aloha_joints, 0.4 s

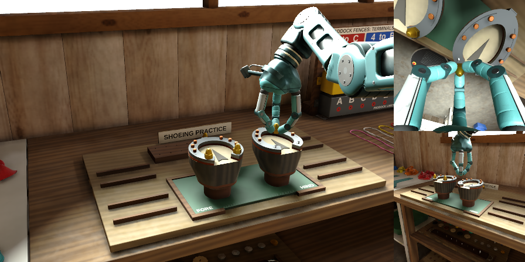R joints 10 62 43 42 -112 88, 641 -28 1066, 0 0 -100, 11 -99 0, 11, tips 0 -13 151, 12 7 151, -12 7 151. Torso joints 754. Base. Camera -146 413 1417, 88 -27 -38, -29 -96 0
[0.171, 1.083, 0.755, 0.732, -1.951, 1.535, 0.07, 0.000, -0.013, 0.151, 0.012, 0.007, 0.151, -0.012, 0.007, 0.151, 0.754, 0.000, 0.000, 0.000]

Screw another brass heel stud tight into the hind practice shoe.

[0.168, 1.084, 0.750, 0.729, -1.947, 1.535, 0.05, 0.000, 0.007, 0.140, -0.013, -0.006, 0.134, 0.014, -0.006, 0.133, 0.754, -0.013, 0.000, -0.009]
